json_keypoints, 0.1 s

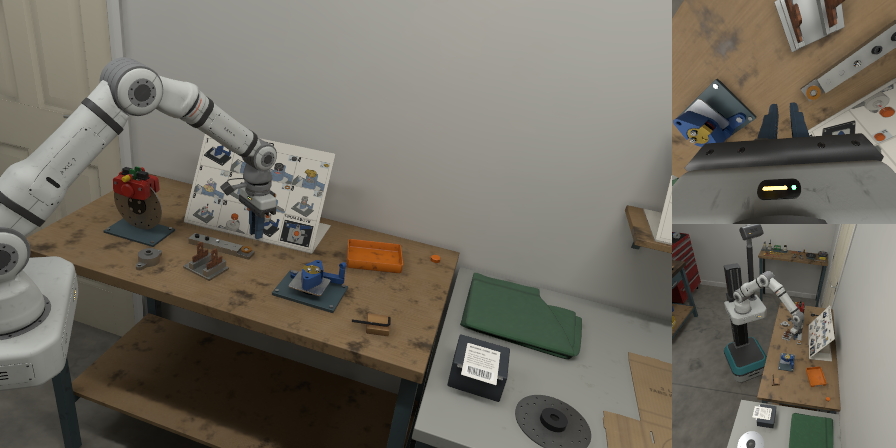R 609 262 110, 0 0 -100, -38 92 0, 16. Base. Camera 379 -1023 852, 29 83 -47, 95 -28 10
{"arm": {"points": [608.6, 261.8, 230.3, 615.5, 244.8, 110.4, 601.6, 278.3, 110.3]}, "base": [0.0, 0.0, 0.000]}

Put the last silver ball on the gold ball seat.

{"arm": {"points": [572.8, 306.4, 221.8, 582.0, 291.3, 101.7, 563.1, 322.3, 101.8]}}
